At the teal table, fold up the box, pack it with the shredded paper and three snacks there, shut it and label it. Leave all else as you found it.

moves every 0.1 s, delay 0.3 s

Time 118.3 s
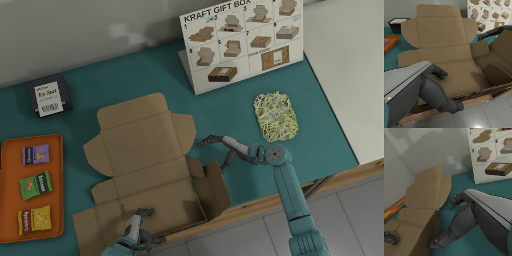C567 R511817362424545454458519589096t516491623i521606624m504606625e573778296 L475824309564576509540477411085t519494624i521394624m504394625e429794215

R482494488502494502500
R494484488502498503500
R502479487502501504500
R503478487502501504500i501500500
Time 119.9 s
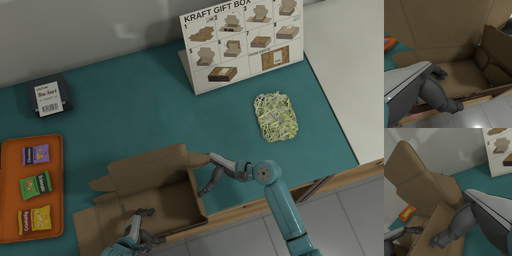C567 R502805343417539459464520591096t517492623i521600625m504606625e580791273 L475824309565576509539477411085t518494624i521394624m504395626e429794215

R509515497495528492500t495502500i499493501e493508464
R510510498495528492500i499496501e493505470
R509507498496528491500t494502500e489505475
R509505498496528490500i499504499e483505479
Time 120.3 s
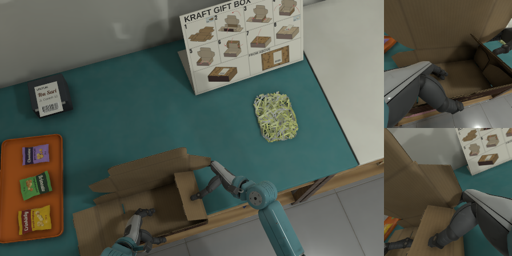C567 R503811343411544487498524597094t520492623i521595627m504606625e578795259 L475825309565576509539477411085t518494624i521394624m504395626e429793215

R508504498496528490500t495502500i500511497e479503484
R507503497496528489500i501513497e478502490
R506501496498528489500t496502500e479501495
R505499495499527489500e481500501
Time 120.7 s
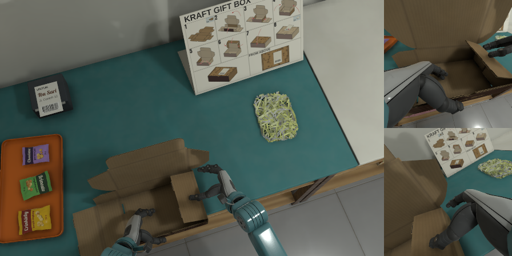C567 R508813342420556522544528585095t516492623i520596626m504606625e573797250 L475824309565576509539477411085t518494624i521394624m504395626e429793215

R503499497500519491500e487500504
hold
Rt499502500
hold
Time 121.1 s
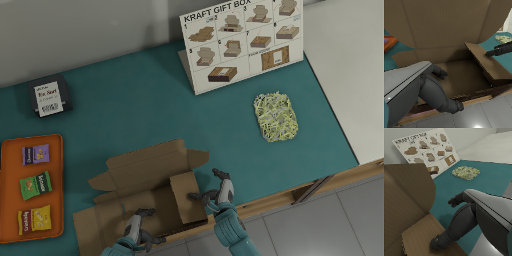C567 R511812341441566546574522564096t514492623i521605624m504606625e566797249 L475825309565576509539477411085t518494624i521394624m504395626e429793215

hold
Rt499502501
Rt500502501
hold
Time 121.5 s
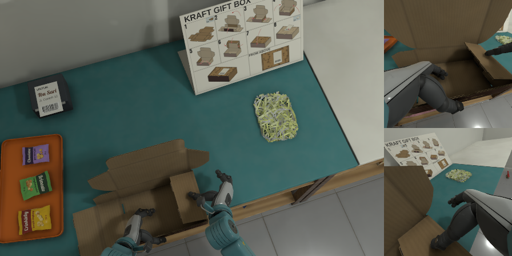C567 R511812341442566547575522563096t514492623i521605624m504606625e565797249 L475824309565576509539477411085t518494624i521394624m504395626e429793215

Rt500502500
hold
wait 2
Rt500501501
hold
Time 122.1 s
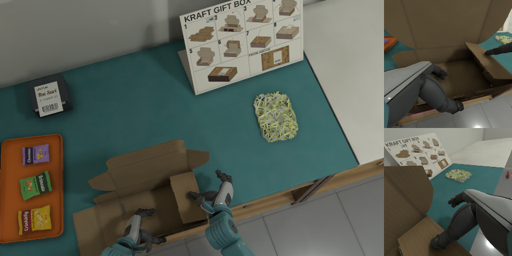C567 R511812341442566547575522563096t515492623i521605624m504606625e565797249 L475824309565576509539477411085t518494624i521394624m504395626e429793215

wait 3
Rt499501500
hold
Rt499501499
hold
Rt499501500
Rt498504502i500497501m500498500
R496504497500503496500t499514503i500491501m500493500e496500501
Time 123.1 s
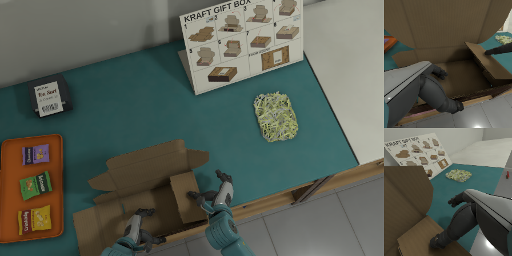C567 R511812341442566547575521563096t516492623i521605624m504606625e565797249 L475824309565576509539477411085t518494624i521394624m504395626e429793215

R492504491501507492500t499518502i500486501m500487500e492500504
R488506490501506489500t499514500i500488500m500487500e491499509
R487510493500503487500t498510499i500490499m500488500e494499515
R488513496498500487500t498509499i500489499m500488500e496498520
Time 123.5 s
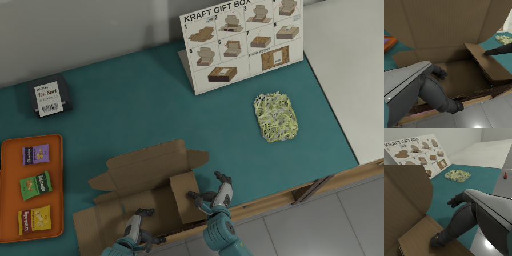C567 R510813338449569551580516558078t517502625i521593626m504597625e564797250 L475825309565576509539477411085t518494624i521394624m504395626e429793215

R490516497497499487500t497503500i500495500m500489500e497498521
R494517498496499489500t497504500i500494500m500495500e499497519
R498518499496500491500t497500500i500498500m499500500e501497517
R502517499497502494500t497507500i500495500m499500500e501498511
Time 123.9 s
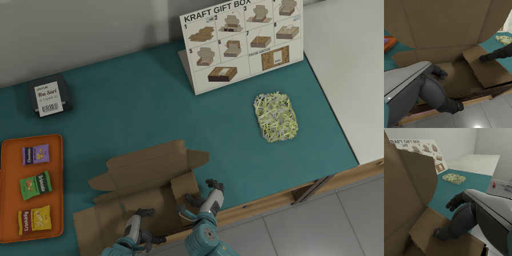C567 R505817336461577550582504558057t518511624i521583625m504583625e562796257 L475825309565576509539477411085t518494624i521394624m504395626e429793215

R505516498498504496500t497506500i500496500m500499500e500500503
R505512498t497507500i500496500m500498500
R503507500499501498500t497500500i500501500m500498500
Rt496498500
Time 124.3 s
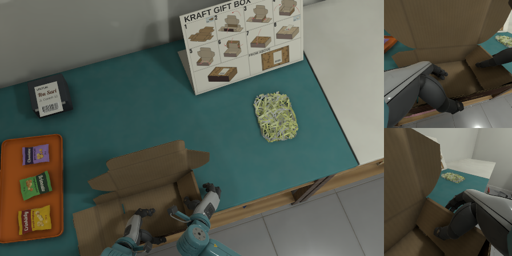C567 R506823335468581549584501554051t518514624i521578625m504582625e562796261 L475825309565576509539477411085t518494624i521394624m504395626e429793215

Rm500499500
Rt496499500
Rt497500500i500499500m500499500
Rt499501500i500495500m500495500
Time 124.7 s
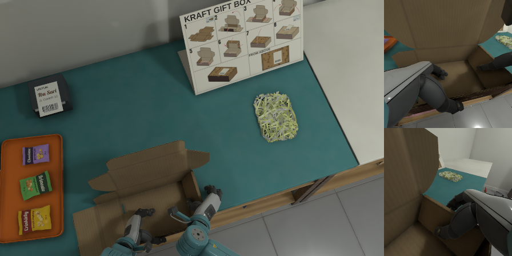C567 R507824335469582548584500554053t516512625i521579625m504581625e562796261 L475825309565576509539477411085t518494624i521394624m504395626e429793215

Rt499501500
Ri500495500m500495500
Rt499501500i500496500m500495500
Rt499500500i500496500m500495500
Ri500496500m500495500
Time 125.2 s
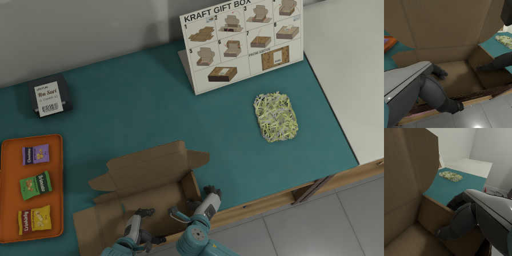C567 R507824335469582548584500554049t516511625i521575625m504576625e562796261 L475825309565576509539477411085t518494624i521394624m504395626e429793215

Ri500496500m500495500
Ri500496500m500495500
Ri500496500m500495500
Ri500496500m500495500
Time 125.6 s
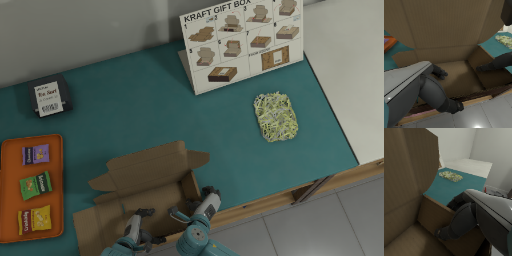C567 R507824335469582548584500554045t516510625i521570625m504570625e562796261 L475825309565576509539477411085t518494624i521394624m504395626e429793215

Ri500496500m500495500
Ri500496500m500495500
Ri500496500m500495500
Ri500496500m500495500
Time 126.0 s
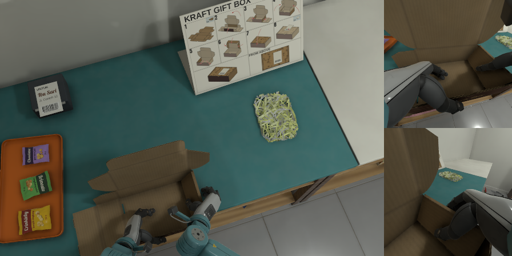C567 R507824335469582548584500554040t516510625i521565625m504564625e562796261 L475825309565576509539477411085t518494624i521394624m504395626e429793215

Ri500496500m500495500
Ri500496500m500495500
Ri500496500m500495500
Ri500495500m500495500
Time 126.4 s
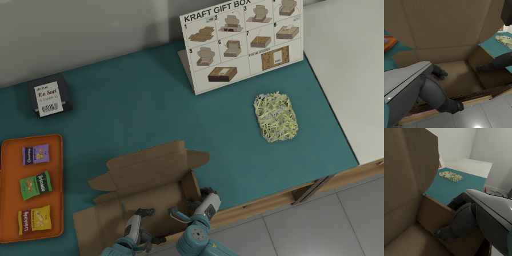C567 R507824335469582548584500554034t516510625i521560625m504558625e562796261 L475825309565576509539477411085t518494624i521394624m504395626e429793215

Rt500513499i500496499m500498499
Rt501526496i499489495m501495497
Rt502535493i499484492m501492495
Rt501522495i499486493
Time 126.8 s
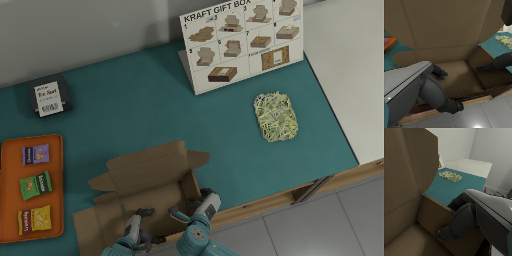C567 R507824335469582548584500554030t516510625i521557626m504554626e562796261 L475825309565576509539477411085t518494624i521394624m504395626e429793215

Rt500517496i499485493m500492495
R499500500t501519495i498483492m500491495
Rt501521494i498482491
Rm501491495
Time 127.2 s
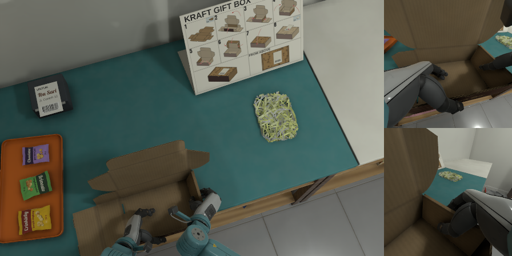C567 R507824335469582548584500554014t516524623i521555624m504552624e562796261 L475825309565576509540477411085t518494624i521394624m504395626e429793215

Rt502526491i499477490m502485494
Ri494478491m501488496
Rt500524492i493478491m501488496
Ri496478490m501488495
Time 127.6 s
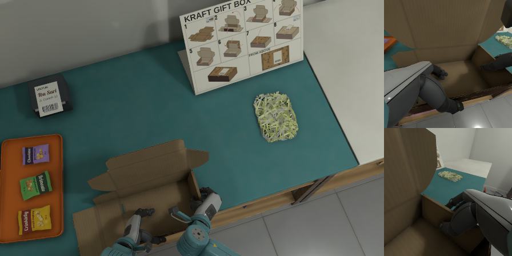C567 R508825335470582548585500553006t518529623i526551623m504548622e562796261 L475824309564576509540477411085t518494624i521394624m504395626e429793215

Rm499488494
hold
hold
R496501499t501522493i498483491m500492495
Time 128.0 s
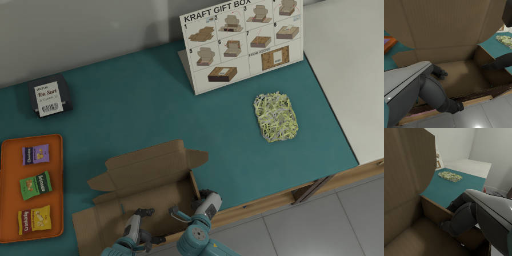C567 R508824335470582549585499553003t516529623i521548625m505546624e562796261 L475824309564576509540477411085t518494624i521394624m504395626e429793214

R496503499t501517495i499486493m500493496
R496505499t500514496i499488494m499494497
R496508499t500512497i499489495m499495497
R496510499t499510498i500490496m501494497
R496511500t498509498i497491496
R496512500t498508498
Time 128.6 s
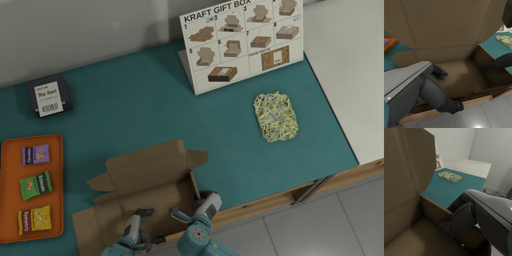C567 R508825335470582549585499553004t517528623i523549625m503546624e562796260 L475824309564576509540477411085t518494624i521394624m504395625e429793215

R496513499t498508498i498492496m500495497
R496513499m499495498
R496512499t498507498i499491496
R496512498m500495498
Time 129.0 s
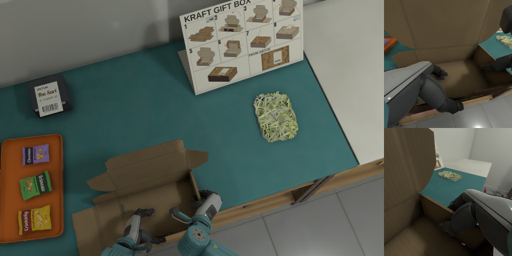C567 R508827336469581549585499553004t517528624i521549625m505546624e563796260 L475824309564576509540477411085t518494624i521394624m504395625e429793215

R496513498t497506498i500492497
R496513499t499508498i499493497m501497498
R496513499
hold
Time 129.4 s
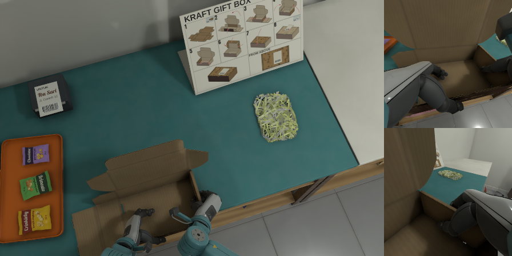C567 R508829335470581550585499553004t518528623i522550625m504546625e562796260 L475824309564576509540477411085t518494624i521394624m504394625e429793215

hold
R499506498499500500500t499511497i499490496m501495498 L501502498
R501500497t500521493i498484492m501492496 L499497497497500499500
R503499493500500500500t500526490i497480490m501490495 L500497493
R504499488t501529489i497480490m501490495 L503498489m498500500
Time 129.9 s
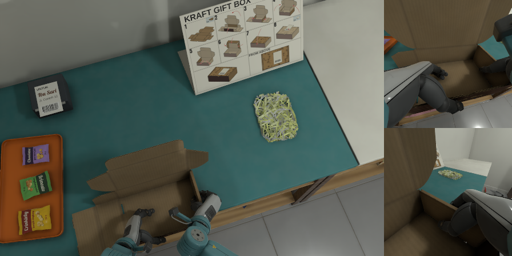C567 R508829335470581550585499553004t518529623i522550625m504546624e562796260 L475824309564576509540476411085t518494624i521394624m503394626e429793215

R505499486t501526491i497481491m501491496 L505499487t500499500
R504500488t500520494i498485494m501493497e509500494 L504501488m500499500
R502501493 L502506493
R501502497t500521493 L501509497
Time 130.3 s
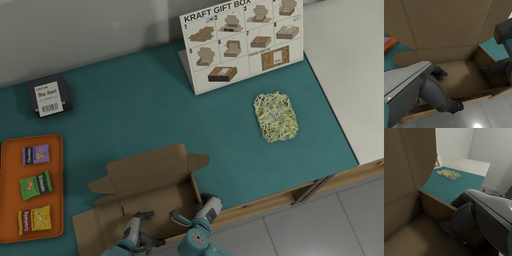C567 R509828332471582550585499553003t518529623i521549625m504545624e564797256 L475823306565576508540475412085t518494624i521394624m500395626e429794212

Rt500523493i498484493m498492495 L500509499t499499500
Rt500526491i498483492m498491494
Rt500529489i498481490m498490493
Rt501530488i498480490m499489493 Lm498497500
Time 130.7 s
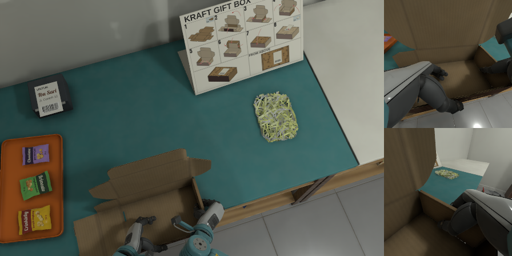C567 R510828330471582550585498552004t518528624i521548625m507546625e565796256 L476824303564576509540476412084t518494624i521394624m502396626e430794209

Rt501530488m501491494
L501507499497501499500
Lt500499500
Lm497496500
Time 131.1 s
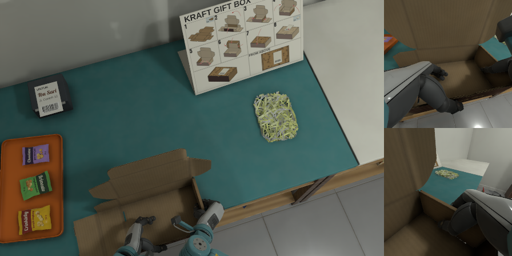C567 R510828330471581550585498552003t518529624i521548625m504545624e565796256 L476824303564576509540477411084t518494624i521394624m503396626e430794209

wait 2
R499500499t500516496i499490496m501495498
R498499499499499501500t500499500i500501500m500499500
R497498499m500501500
R496497499t500499499i499501500m500501499
R496497500t500498500i500502501m500502499
R495494500499499501500t500497500i500502500m500502499
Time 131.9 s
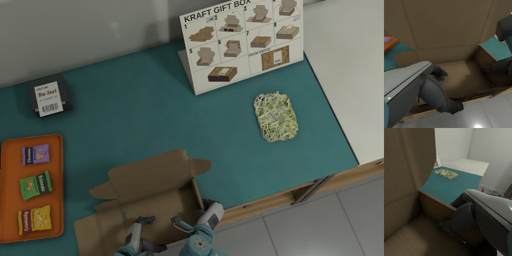C567 R510828329471582549585499552007t518527624i521550625m504547626e565797256 L476824303564576509540477411084t518494624i521394624m503396626e429794209

R495486500t499493500i500512500m500510499
R496476500t498490500i500521498m500522499
R499464502500499502500t498486500i500528494m500528499
R503458504499499504500t498484501i499526497e498499510
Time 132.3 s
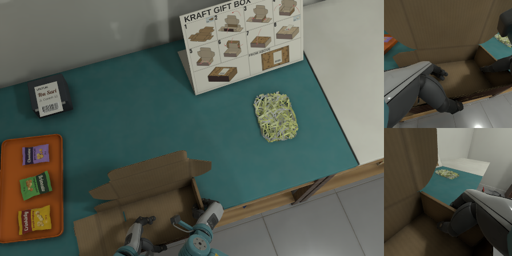C567 R509824329470582548585500553018t518522624i521557627m504554625e564796256 L476824303564576509540477411084t518493624i521394624m503396626e429794209

R508461509496498510500t498483500i499518500m500519500e504499511
R513468514493497516500t499483500i500512502m500516501e509499509
R517472517492497520500t500485499i500513502m500517501e515498510
R517475519492496523500t500488499m500513500e523496517
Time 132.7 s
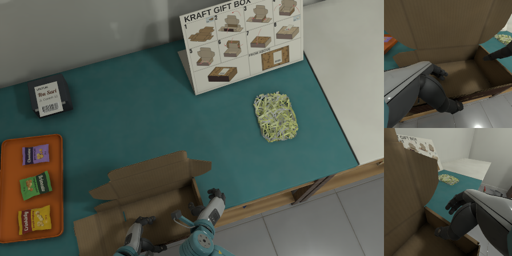C567 R510807331460580544583511555066t515504624i521587624m504583624e564796259 L476824303564576509540477411084t518493624i521394624m503396626e429794209

R517475519492496524500t500495500i500506501m500507500e529493522
R515475518491496524500t500500501i500502500m500503500e524493519
R511475519491496523500t500503501e511494515
R507478521492496522500t500504501e501495514
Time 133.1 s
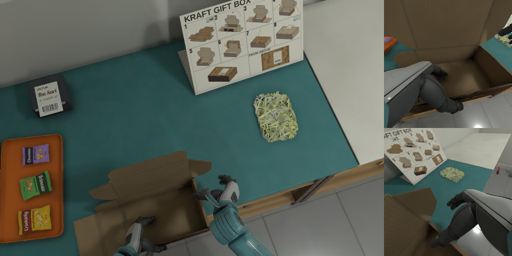C567 R517795338433567532570545555093t515490624i521598626m504598625e573794266 L476824303564576509540477411084t518493624i521394624m503396626e429794209

R498485525494497515500
R488492526497499508500
R479497520498500503500t500501500e490492521
R476500511496501500500e495491521
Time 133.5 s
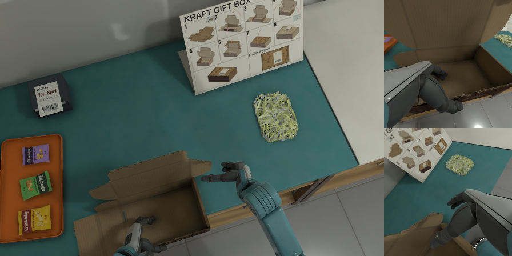C567 R518787346416550522553566553090t515494625i521598625m504598625e574792273 L476824303564576509540477411084t518493624i521394624m503396626e429794209

R476502503494502499500e495491520
R476502496492503498500e493490519
R483501493485505495500e493485525
R493501492478508493500e491480531
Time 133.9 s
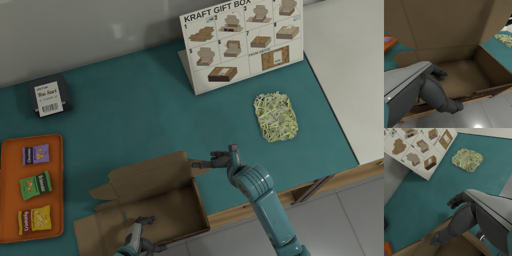C567 R508786351415549520553570548089t515495625i521599625m504598625e570788282 L476824303564576509540477411083t518493624i521394624m503396626e429794209

R498501492475509494500e493477532
R498500492474508496500e503474532
R498501492473507500500e509475527
R497503491473508505500t501501500e508482517
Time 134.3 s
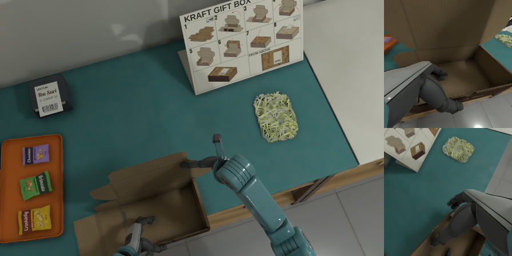C567 R504787348422561513562575521089t515495625i521599625m504599625e567781294 L476824303564576509540477411083t518493624i521394624m503396626e429794209

R493504489476509511500e508493506
R489505489480510516500t502501500m498499500e510503496
R486507490486510521500e509515484
R485507492492510523500e506522476
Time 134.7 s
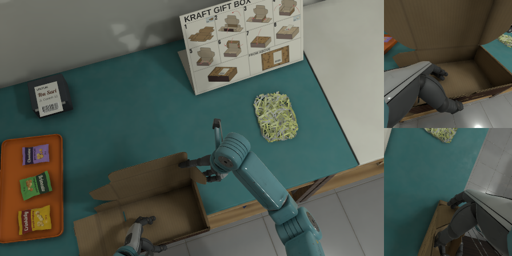C567 R502787343419558500558580485089t514495625i521599625m505599625e571773302 L476824303564576509540477411083t518493624i521394624m503396626e429794209

R490504496496507515500
R496502500
hold
hold
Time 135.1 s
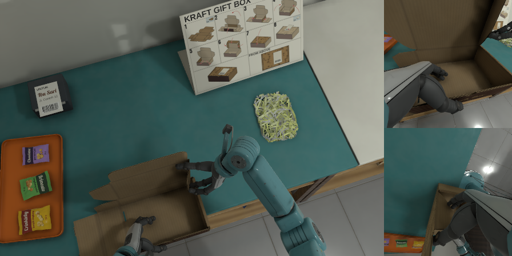C567 R497789340406534505530589466089t515495624i521599625m504599625e574779295 L476824303564576509540477411084t518493624i521394624m503396626e429794209

R506497502504496490500t500503500i500496500
R513494503509491480500t500508500i500491500
R517494506515490478500t500505501i500496501m501497500
R518495509520491481500t500504501i500499501
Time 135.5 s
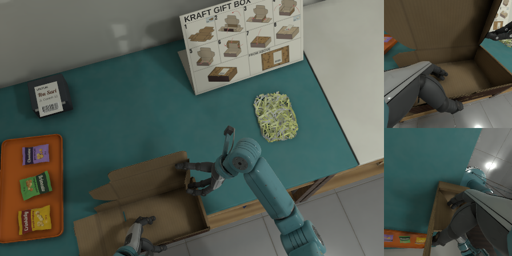C567 R498789340408539503536588468088t516496625i521598625m503599625e573778296 L476824303564576509540477411083t518493624i521394624m503396626e429794209

R521495510523492485500t500505500i500497500m501493500
R526496509523493488500i500496500
R539499505515495493500t500505500i500496500
R549501501507496497500t499497499i500501499m500498500
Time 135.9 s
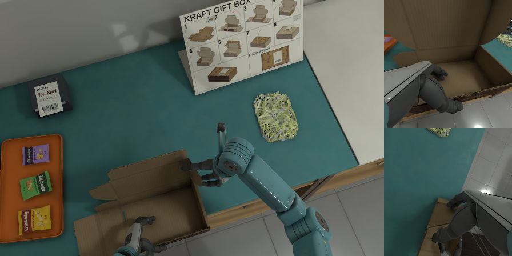C567 R506787343422562507562578499077t516503625i521593626m504596625e578772302 L476824303564576509540477411083t518493624i521394624m503396626e429794209

R543506496508490499500t500502500i500499500m500498500
R529510491513482498500t500505500i500498500m500497500
R514512489516478497500t500508500i500496500m500497500e537494479
R504512489517477497500t500499500i500499500
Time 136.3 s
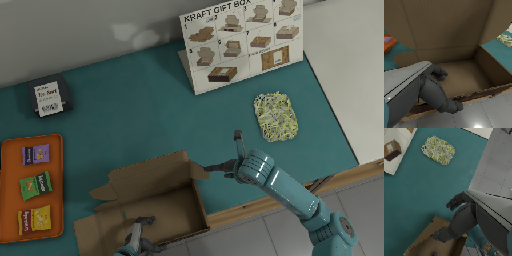C567 R525788343425565510565572524070t515505625i521590626m504591625e595770296 L476824303564576509540477411083t518493624i521394624m503396626e429794209

R500512489516476497500
R498511488516476497500
R498510487517476498500
R497510486517476498500
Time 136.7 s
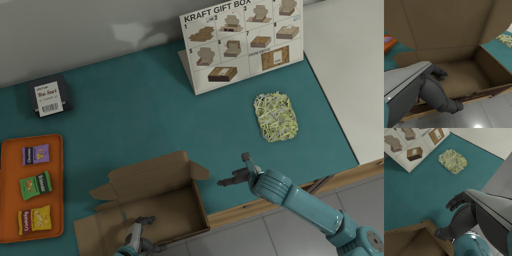C567 R528793337426568500553558562066t515507625i521588626m504589625e609768288 L476824303564576509540477411083t518493624i521394624m503396626e429794209

R496510485517477497500
R496509484517477497500
R496509483516476497500
R495509482516476498500
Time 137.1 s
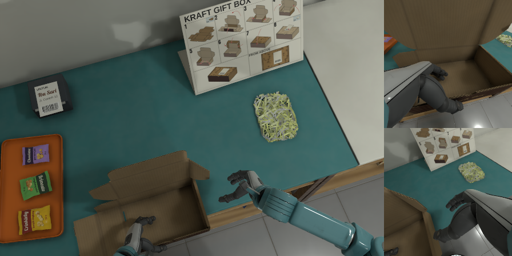C567 R526797331430571492528537589067t515506625i521588626m504588625e617765281 L476824303564576509540477411083t518493624i521394624m503396626e429794209

R493508481517477498500
R489509480517477497500
R480509480516477496500
R469510482514479495500e485516506
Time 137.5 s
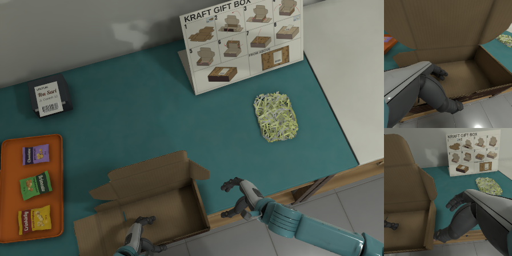C567 R525801323436576488499515599067t515506625i521588626m504588625e624761276 L476824303564576509540477411083t518493624i521394624m503396626e429794209

R456508490510486495500e466531513
R447507499505494495500e449541517
R443509503502499495500e440541517
R447515504501501495500e441532512
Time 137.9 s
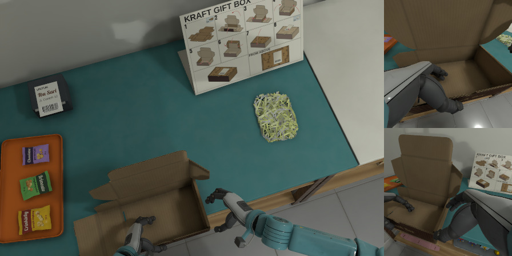C567 R509805316446583487470495595067t515506625i521588626m504588625e617768278 L476824303564576509540477411083t518493624i521394624m503396626e429794209

R464532505500501497500
R482546505
R494547502499500499500
R499537500498500499500
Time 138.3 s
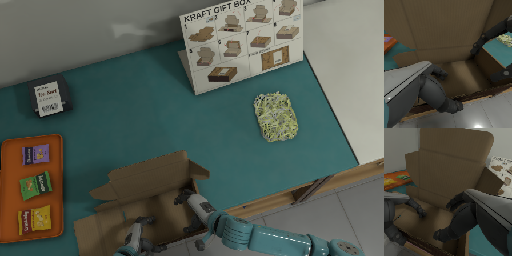C567 R491815317451586488470496595068t515506625i521588626m504588625e594782282 L476824303564576509540477411083t518493624i521394624m503396626e429794209

R500521499
hold
hold
hold
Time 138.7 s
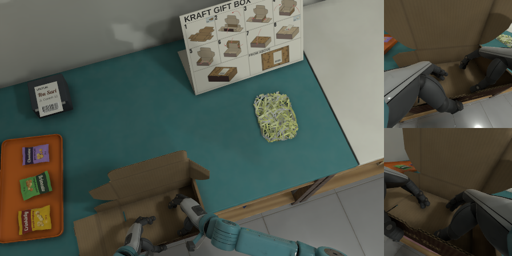C567 R490828317452587487469498595068t515506625i521588626m504588625e591786278 L476824303564576509540477411083t518493624i521394624m503396626e429794209

R501501500499500500500 L503480497488503493500m499498500
R501501499 L503454493481505489500m500500501
L497441493486504491500t499505500i500498500m502501500
R501500498 L488447489493502495500t498515500
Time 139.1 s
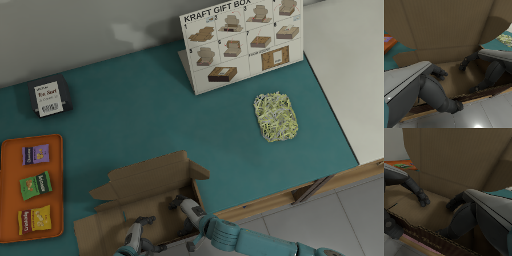C567 R490828317452587486469498595068t515506625i521588626m505589625e591786278 L476822302567574503538470413085t518493624i521394624m501393626e429793211

L471465485497501498500t498518499i500499500
R500501498m499499501 L455483482t498514498i500501500m501499499
L447494481500500499500
R500501498 L446498484501499498500
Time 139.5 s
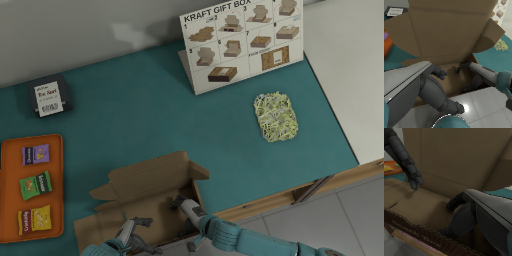C567 R490828316452587486469498595067t515506625i521588626m505588625e591786278 L468800296573568492532456416096t516509624i521393624m503394626e421790218

R501501498 L448505492504493493500
R501501498m500499500 L450511501508487487500
R500501498 L456515508511483484500
R500501498m500499499 L463517514512481483500
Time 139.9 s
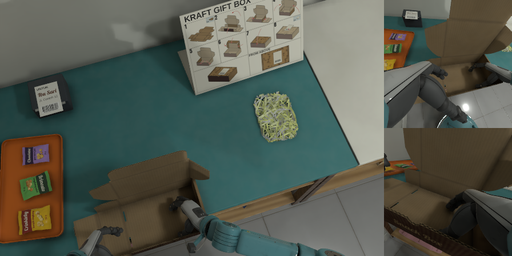C567 R490828316452586486469498595068t515506625i521588626m504589626e591786277 L448799291576564497534456417096t515512623i521394624m504394625e410784204

R501501498m500499499 L467520521512481483500
R501501498 L470523527511483485500
Rm500499500 L479525536507488490500
R500501499 L488525541503494495500
